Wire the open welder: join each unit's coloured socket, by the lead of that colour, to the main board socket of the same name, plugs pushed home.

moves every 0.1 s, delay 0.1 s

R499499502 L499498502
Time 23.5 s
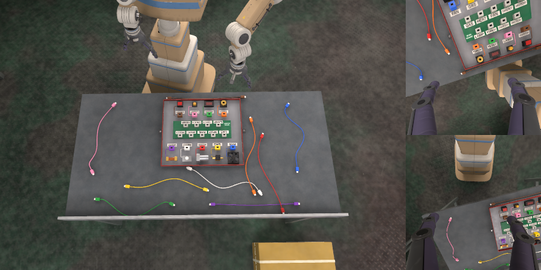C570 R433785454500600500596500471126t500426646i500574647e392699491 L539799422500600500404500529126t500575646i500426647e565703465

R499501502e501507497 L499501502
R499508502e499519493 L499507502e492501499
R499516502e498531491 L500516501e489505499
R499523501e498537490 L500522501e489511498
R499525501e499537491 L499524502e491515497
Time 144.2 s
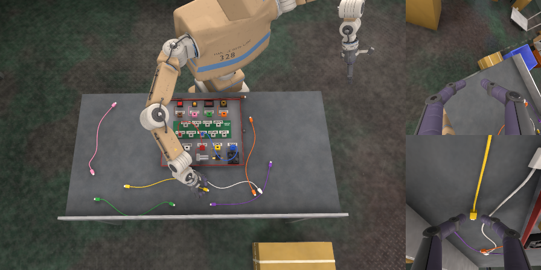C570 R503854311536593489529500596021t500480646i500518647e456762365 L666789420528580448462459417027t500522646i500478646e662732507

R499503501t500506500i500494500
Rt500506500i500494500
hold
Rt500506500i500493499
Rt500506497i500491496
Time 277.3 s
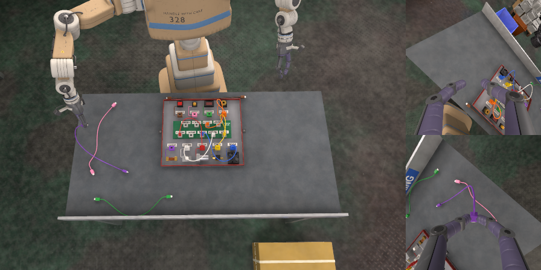C570 R368811378499594466437526573008t500488646i500513647e368741455 L592788426509581442436459435027t500522646i500478647e617727511

hold
hold
hold
hold
R500491492497498504500
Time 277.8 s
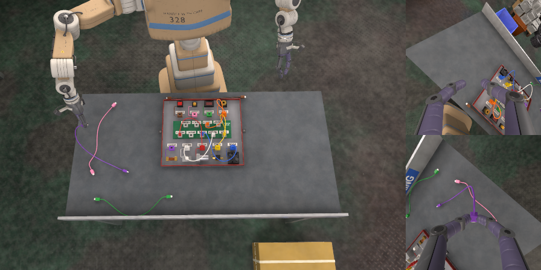C570 R368811378499594466437526573008t500488646i500513647e368741456 L592788427509581442436459435027t500522646i500478647e617727511

R500483482493496507500
R502478474489495510500
R503475469487494512500
R507477469487493513500t500514493i500478489
R513481471487492514500t500517492i500474487
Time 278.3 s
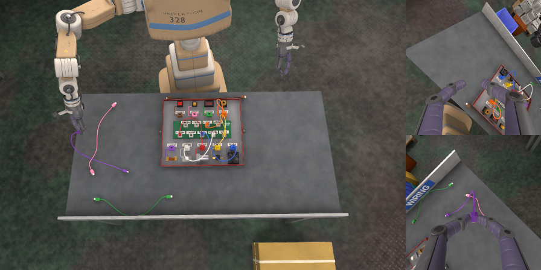C570 R369801363487585449425525561008t500488646i500513647e373738453 L592788427509581442436459435027t500522646i500478647e617727511

R527491476488491514500t500520490i500471484e508504492
R540501481489490513500t500522489i500468481
R548511488491490510500t500521489i500469482
R551517495493491508500t500515494i500477489
R553520499494492507500t500512495i500480491
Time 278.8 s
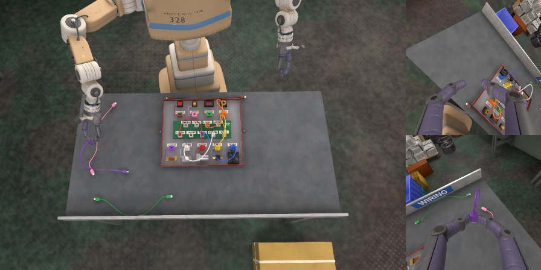C570 R387802354481572433412518545007t500488646i500513646e376740449 L592788427509581442436459435027t500522646i500478647e617727511

R551521502495492507500
R551522504495492506500t500513494
R552524506495492505500
R550523507496492504500
R550524508496492504500
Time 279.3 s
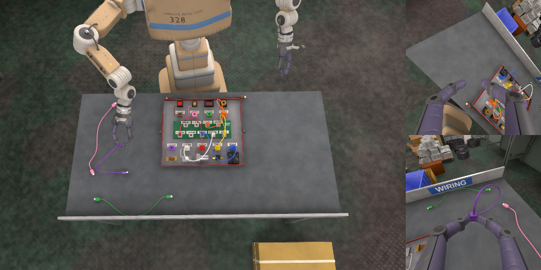C570 R415814355483563424405511530008t500488646i500513646e387745442 L592788427509581442436459435027t500522646i500478647e617727511

R550524509495492504500
R550524510495492504500
R550524511495492504500e539517488
R549524511494493504500
R550524511494493504500
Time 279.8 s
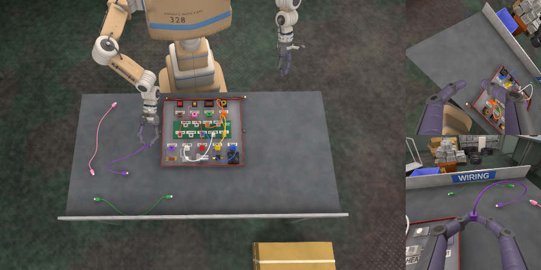C570 R445829359490554417401504514008t500488646i500513646e409755434 L592788427509581442436459435027t500522646i500478647e617727511

R547523511495492504500
R540520511496493503500
R529514508497495502500
R515507505498497501500
hold
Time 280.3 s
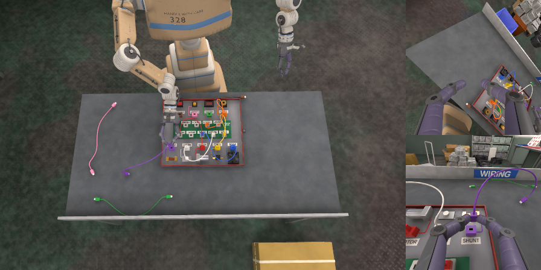C570 R464838363496548412400500504008t500488646i500513646e424764434 L593788427508581442436459435027t500522646i500478647e617727511

hold
hold
R499499501
hold
hold
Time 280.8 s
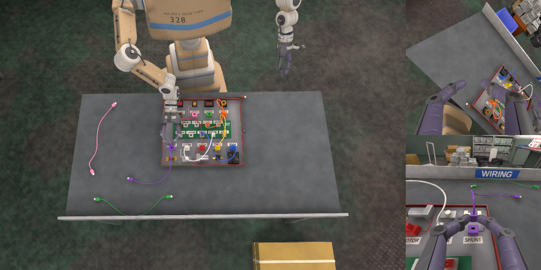C570 R464838364497548412400500504008t500488646i500513646e424764434 L592788427508581442436459435027t500522646i500478647e617727511

hold
hold
hold
hold
hold
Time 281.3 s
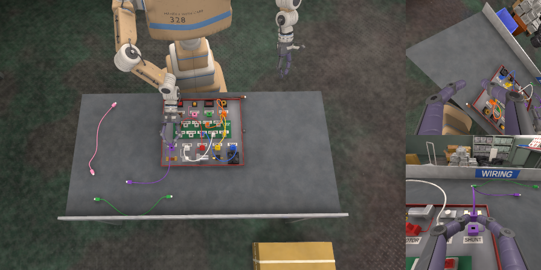C570 R464838364497548412400500504008t500488646i500513646e424764434 L592788427508581442436459435027t500522646i500478647e617727511

hold
hold
hold
hold
hold
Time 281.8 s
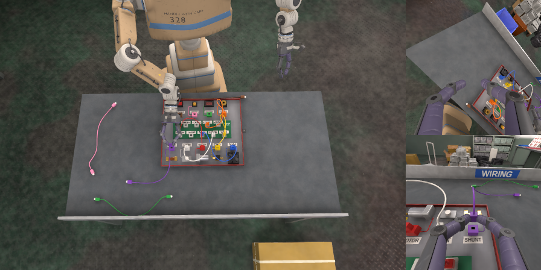C570 R464838364497548412400500504008t500488646i500513646e424764434 L592788427508581442436459435027t500522646i500478647e617727511

hold
hold
hold
hold
hold
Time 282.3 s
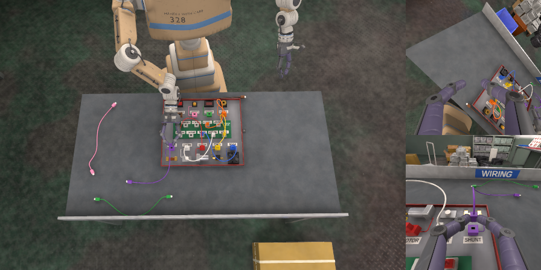C570 R464838364497548412400500504008t500488646i500513646e424764434 L592788427508581442436459435027t500522646i500478647e617727511

hold
hold
hold
hold
hold
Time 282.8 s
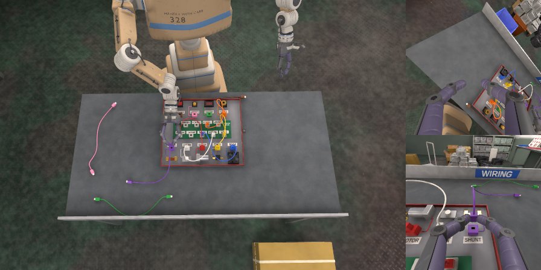C570 R464838364497548412400500504008t500488646i500513646e424764434 L592788427508581442436459435027t500522646i500478647e617727511

hold
hold
R499508505500499500500
R498516507501498499500
R498515504501498499500
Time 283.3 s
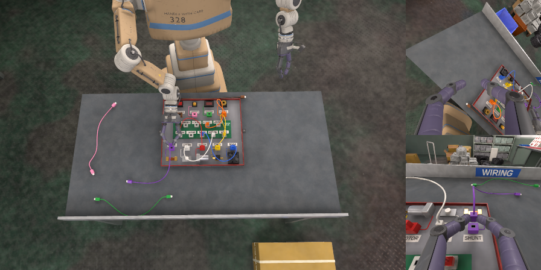C570 R464842365498549413400500502008t500488646i500513646e424766434 L593788427508581442436459435027t500522646i500478647e617727511

R498510500e499509501
R499506498e499509501
R498504498e499508501
R498503499e500506501
R499503499
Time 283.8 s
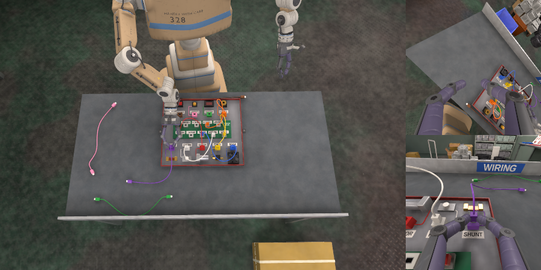C570 R464846364499549413400501501008t500488646i500513646e423769434 L592788427508581442436459435027t500522646i500478647e617727511

R499503500
R499505501t500514494i500478489
R499507501t500517492i500475486
R499508500t500521490i500472485e500508501
R498509500t500523487i500469482e499509501
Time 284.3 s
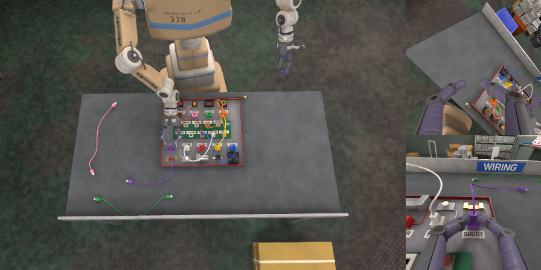C570 R464848364499548413400501501007t500488646i500513646e423771434 L593788427508581441436459435027t500522646i500478647e617726511

R498510500t500525486i500466480e498509501
Rt500527484i500463477
hold
hold
hold
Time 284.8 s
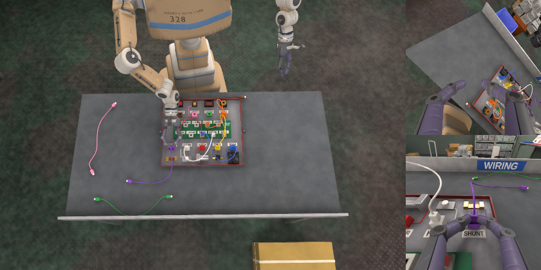C570 R464848363499549413400502501007t500489645i500513646e422773434 L592788427508581442436459435027t500522646i500478647e616727511

hold
R498507501
hold
hold
R498507501500499501500
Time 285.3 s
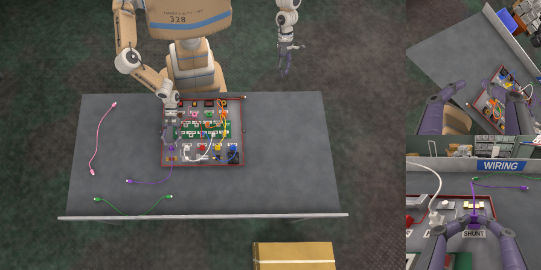C570 R464848363499549413400502502007t500489645i500513646e422773434 L592788427508581442436459435027t500522646i500478647e616727511

hold
hold
hold
hold
hold
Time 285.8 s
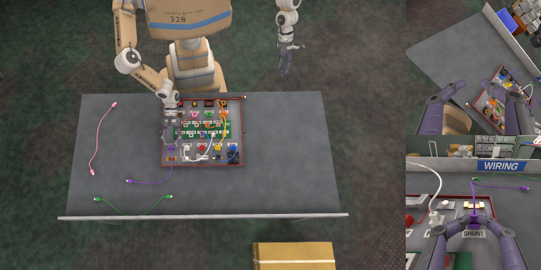C570 R464848363500548413400502501007t500489645i500513646e422773434 L592788427508581442436459435027t500522646i500478647e616727511

R499503501
R500499502t500521489i500469483
R500498502500500501500t500505496i500488494
R500498502t500492500i500505500
R500498502t500489501i500509501
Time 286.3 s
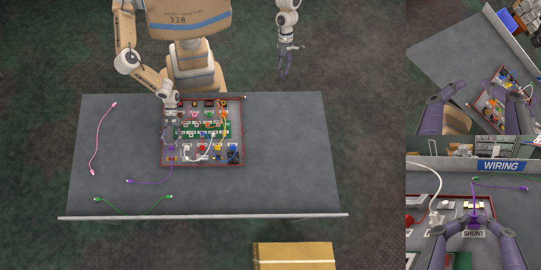C570 R464848364499549413400501501010t500487645i500514646e422772434 L592788426508581442436459435027t500522646i500478647e617727511

R500495504500500500500t500489501i500510501
R499483511502500500500t500491501
R499470519505500500500t500494500i500503500
R499459525510500500500t500499500i500499500
R499451527515500500500t500503500i500499500
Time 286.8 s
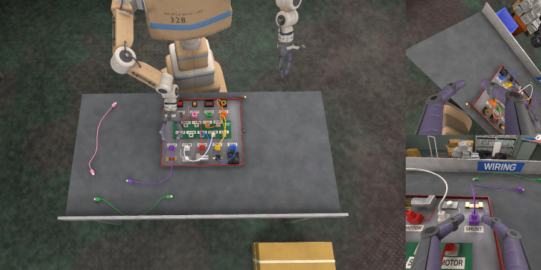C570 R464838371500556417400501501032t500474646i500523646e416766433 L592788427508581442436459435027t500522646i500478647e617727512

R498448522518500500500
R495447516519501500500e498453502
R482450514516503496500e484446507
R468456514511506491500e465450513
R456464515507508488500e452460519
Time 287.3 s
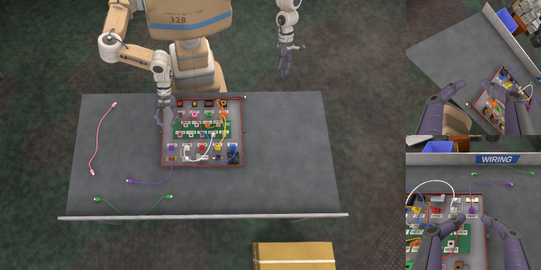C570 R458813380503576435400507504027t500478646i500522646e406743436 L593788427508581442436459435027t500522646i500478647e617727511

R452469517505509487500e446476522
R451470519504511486500e445482527
R453470519504512487500e450483531
R454470520504513487500
R455470521505513487500e457494535
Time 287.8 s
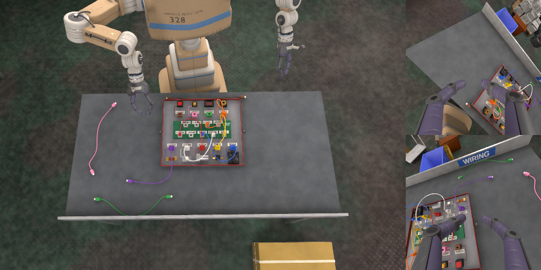C570 R433797389510579439408530524027t500478646i500522646e378733451 L592788427508581442436459435027t500522646i500478647e617727511

R460472519504512488500e464495534
R468477516504510491500e474496528
R481487510503506495500e487497516
hold
hold
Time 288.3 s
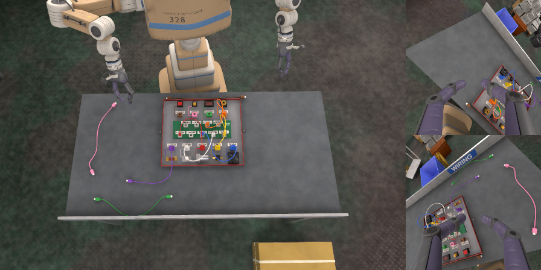C570 R420788396513581442417541539027t500478646i500522646e366731463 L592788427509581442436459435027t500522646i500478647e617727511

hold
R500498502
hold
B501500498
B503500491
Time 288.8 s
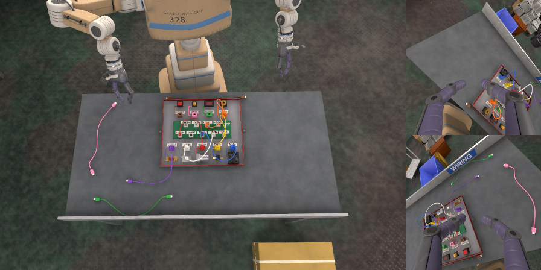C570 R420788396512581442417540539027t500478646i500522646e366731463 L592788426508581441436459435027t500522646i500478647e617727511

B506500482
B510500472
B513501463
B516501455
B519500447
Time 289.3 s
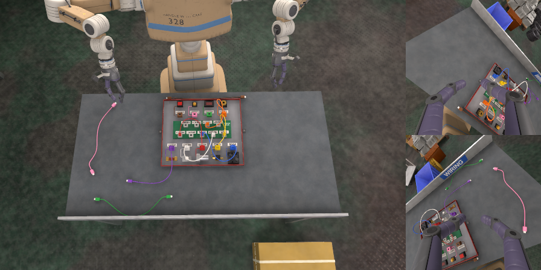C570 R407788398506581441422540548027t500478646i500522646e361731472 L582788409502581441429459442027t500522646i500478647e615727491

B522500438
B524500433
B526500428
B528500424
B529500420
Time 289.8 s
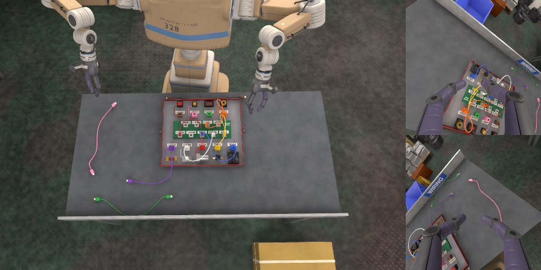C570 R379788409491581442437540566027t500478646i500522646e353731492 L551788376487581442417459462027t500522646i500478647e604727446

B530500417
B529500418
B529499417
B528499420
B528500422
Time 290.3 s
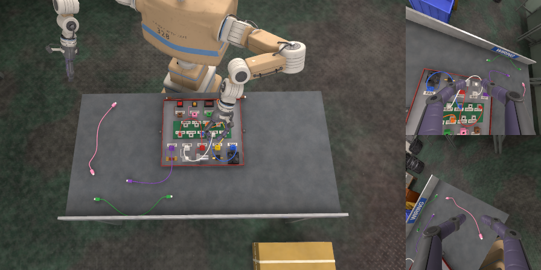C570 R350788431473581447460540582027t500478646i500522646e350731518 L504788347470581449409459489027t500522646i500478647e576727398

B527500427
B525500430
B523500436
B520500445
B517500452
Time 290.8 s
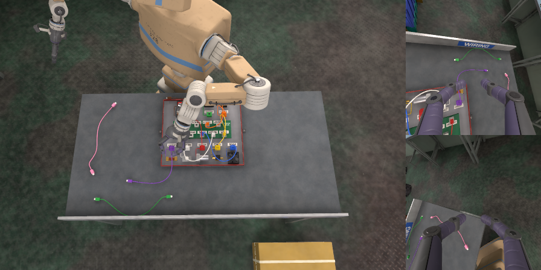C570 R332788455461581455481540589027t500478646i500522646e354731539 L461788335459581458409459511027t500522646i500478647e543727367

B514500460
B511501469
B508501478
B504500488
hold
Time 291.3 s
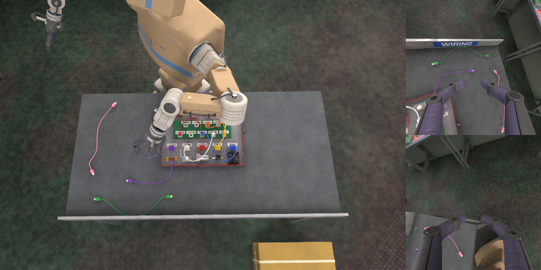C570 R327788466457581460491540591027t500478646i500522646e357731547 L442788334454581463411459521027t500522646i500478647e527727356

hold
hold
hold
hold
hold
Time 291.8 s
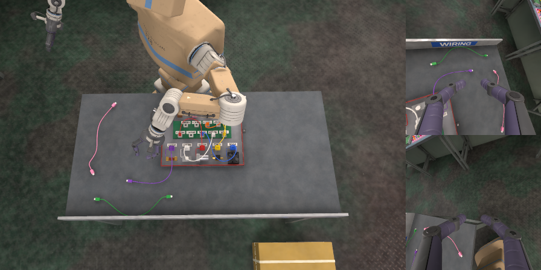C570 R327788466457581460491540591027t500478646i500522646e357731547 L442788334454581463411459521027t500522646i500478647e527727356

hold
L496504500503497501500
L490510498507493501500
L485516496511490502500
L484519495513488503500
L485520495513487503500
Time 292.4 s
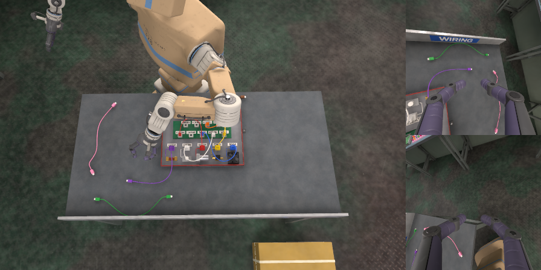C570 R327788466457581460491540591027t500478646i500522646e357731547 L437794333457584468410456506027t500522646i500478647e520728355

L488519496513486503500
L490519496513486503500
L491518496512486503500
L491519495512486503500
L492519495512486504500
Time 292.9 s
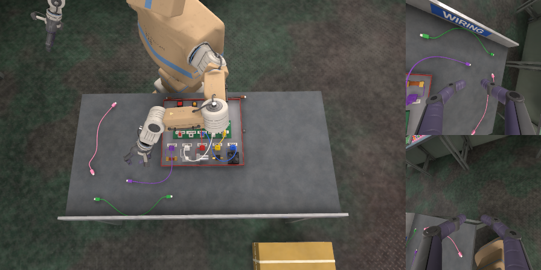C570 R327788466457581460491540591027t500478646i500522646e357731547 L431805330459589478416454472027t500522646i500478647e512733352

L492519495512486504500
L492519496512486503500
L492519496513486503500
L492519495513486503500
L493520495512485503500
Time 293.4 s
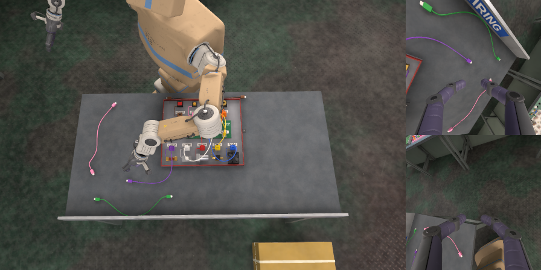C570 R327788466457581460491540591027t500478646i500522646e357731547 L426816327459590488430460441027t500522646i500478647e506741349

L493519496511485503500
L493519496512486503500
L493519496512486504500
L493520496512486504500
L493519495512486503500
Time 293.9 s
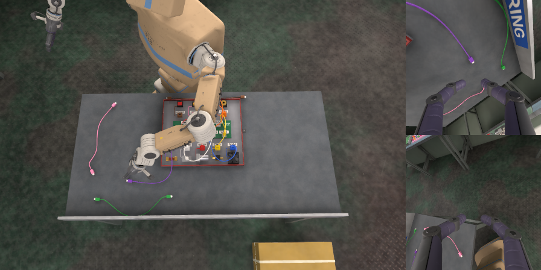C570 R327788466457581460491540591027t500478646i500522646e357731547 L421828325456590497451473417027t500522646i500478647e501750348

L493519495512485503500
L493520496512485504500
L494519496511486504500
L495518496511486503500
L495515497509488503500
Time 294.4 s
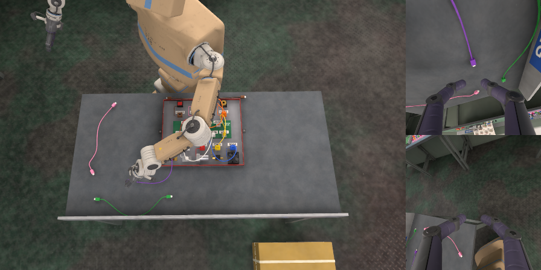C570 R327788466457581460491540591027t500478646i500522646e357731547 L417839322450587505476492403027t500522646i500478647e497760348

L496511499507491502500
L498505500504495501500
hold
hold
hold
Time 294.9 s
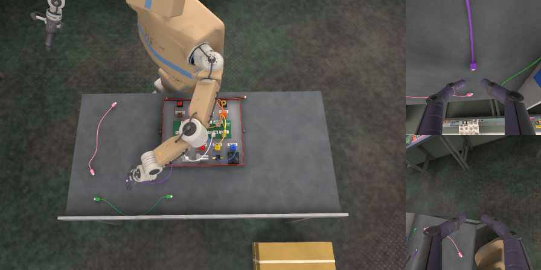C570 R327788466457581460491540591027t500478646i500522646e357731547 L415843321448585507487500401027t500522646i500478647e495764349

hold
hold
hold
L502498500
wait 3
L499510501500501499500
L499522501500503498500
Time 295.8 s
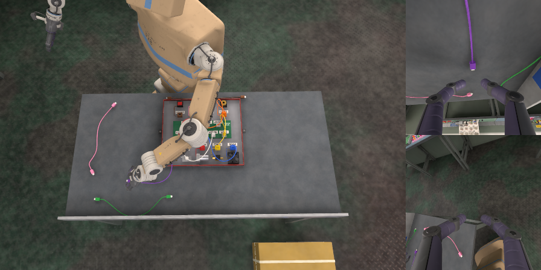C570 R327788466457581460491540591027t500478646i500522646e357731547 L415843321448585507487500401027t500522646i500478647e494765349

L499525501
L500521501t500495500i500505500
L502515502
L502508501t500495500i500505500
L501503501t500495500i500505500
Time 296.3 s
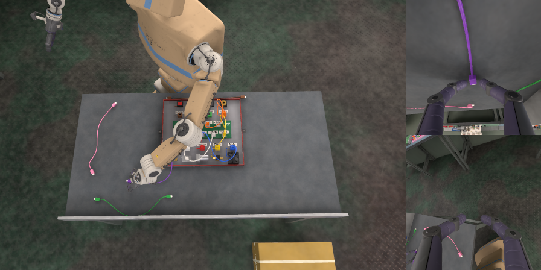C570 R327788466457581460491540591027t500478646i500522646e357731547 L415855321450586508485501401019t500518646i500482647e489771351

Lt500495500i500505500
Lt500495500i500505500
Lt500494500i500506500
Lt500498499i500502499
Lt500489495i500516493
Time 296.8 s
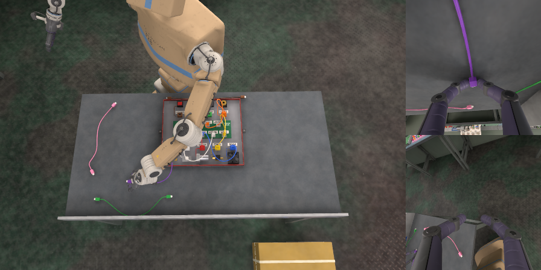C570 R327788466457581460491540591027t500478646i500522646e357731547 L415855320449586507485500401012t500515647i500486648e489771351

Lt500479489i500530483
Lt500472484i500537476
L502498504
L504487505499502499500
L506474505497504498500t500476488i500533480
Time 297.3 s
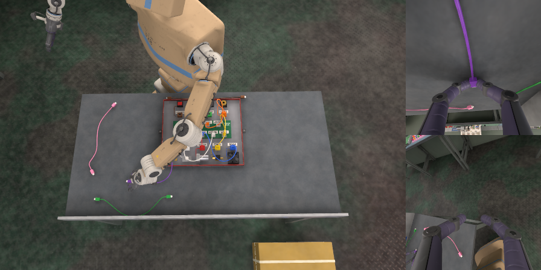C570 R327788466457581460491540591027t500478646i500522646e357731547 L415855321450586508484500401007t500512645i500489646e490770351

L511469508494508495500t500482492i500526487e507471495
L516471512492512492500t500487495i500519491
L518474514490513491500
L518478514490514491500t500484493i500523488
L518480514490514492500t500481491i500527486
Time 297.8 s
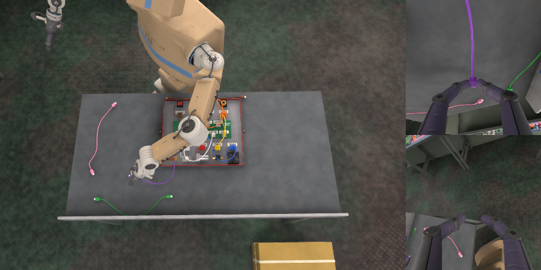C570 R327788466457581460491540591027t500478646i500522646e357731547 L422841326461592503467489406008t500513646i500488646e496755349

L519480515490514492500t500478489i500530483
L519481514490513492500t500479490i500529484
L519480514490514491500t500479489i500530483
L519480515490514491500t500476487i500533479
L518481515490514492500t500474485i500537476
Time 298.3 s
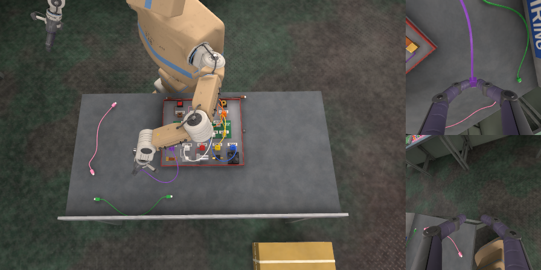C570 R327788466457581460491540591027t500478646i500522646e357731547 L431832332473596494444480420008t500513646i500488646e500746349

L518481515489514493500
L518481514489514493500
L518482514489513493500t500475486e500480507
L517482514489513493500
L516482514489514493500t500477488i500534479
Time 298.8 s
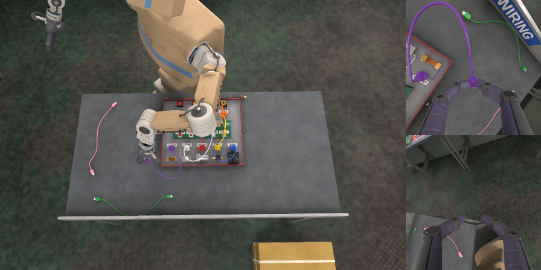C570 R327788466457581460491540591027t500478646i500522646e357731547 L441822340483596478421474444007t500512645i500488646e503733352

L514483513490514493500t500476487i500535478
L511484512489514494500t500475486i500537476
L509485511489513495500
L504486510488513495500t500480490i500530483
L499488508488514495500t500486494i500522489e483483513
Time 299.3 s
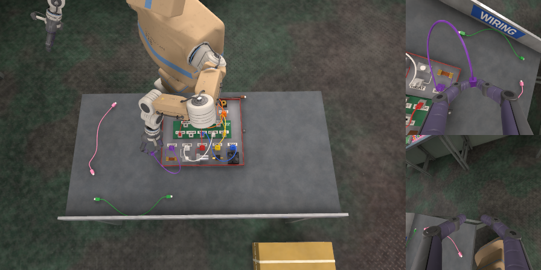C570 R327788466457581460491540591027t500478646i500522646e357731547 L447814345486592464409474469007t500512645i500488646e502727356

L491491506488514495500t500489496i500518492e476482517
L485493504488513496500e473488516
L479495502487513497500t500488495e470495514
L476496501488513498500e471499512
L479498500490511498500
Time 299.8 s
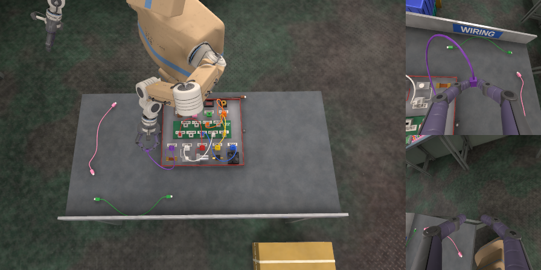C570 R327788466457581460491540591027t500478646i500522646e357731547 L439809347481582446402478502008t500513646i500488646e487720365

L483498500492509499500
L491498500495505500500
hold
hold
hold
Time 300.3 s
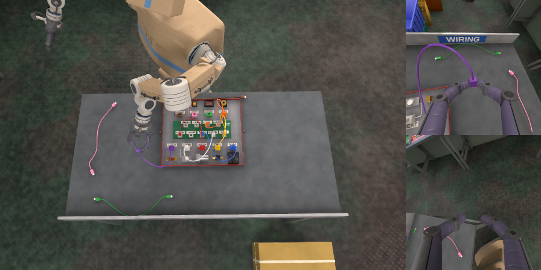C570 R327788466457581460491540591027t500478646i500522646e357731547 L432809347476577440403481514008t500513646i500488646e482720367

hold
hold
L502500499
hold
hold
hold
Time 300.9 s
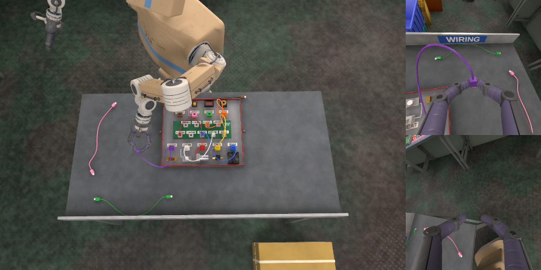C570 R327788466457581460491540591027t500478646i500522646e357731547 L433809347476577441403481514008t500513646i500488646e482721366

B498499503
B491497514
B482494528
B473490542
B465487555
